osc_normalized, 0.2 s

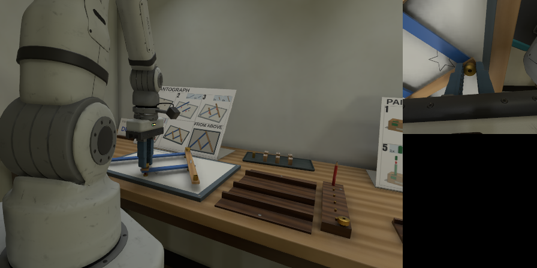R 306 204 833, 0 0 -100, -90 -43 0, 19. Camera -25 -360 1038, 68 71 -18, 73 -68 5

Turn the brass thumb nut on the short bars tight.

[0.006, -0.001, 0.001, 0.000, 0.000, -0.706, 0.80]
